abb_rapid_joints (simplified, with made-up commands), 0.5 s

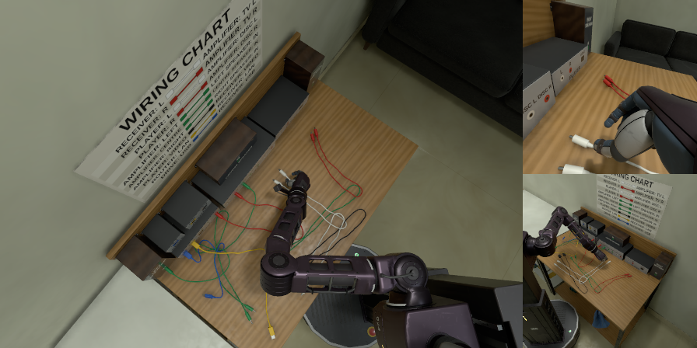R joints 96 4 133 118 -4 -13 -35, 269 -514 78, 30 -40 -87, -80 -60 0, 10, tips 13 23 105, 13 55 106, 6 36 62, -8 34 56, -18 33 50. Torso joints 641. Base. Camera 410 -252 1240, -3 -24 -97, -99 14 0
MoveAbsJ [95.6,3.7,132.6,117.8,-4.4,-12.8,-35.2], v10, fine, tool0;
g_MoveTo 10.2;
Set_thumb [12.9,22.9,104.5];
Set_index [12.8,55.3,105.6];
Set_middle [5.6,36.1,62.5];
Set_ring [-8.0,34.0,55.7];
Set_little [-18.0,32.7,50.2];
Set_torso [640.8];
Set_base [0.0,0.0,0.0];

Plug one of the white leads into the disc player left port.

MoveAbsJ [92.9,6.1,133.2,114.6,-4.0,-12.7,-34.7], v40, fine, tool0;
g_MoveTo 10.4;
Set_thumb [12.9,22.8,104.6];
Set_index [12.4,55.9,105.8];
Set_middle [5.5,36.1,62.8];
Set_ring [-8.1,34.1,56.1];
Set_little [-17.8,32.8,50.5];
Set_base [0.1,-0.1,0.0];
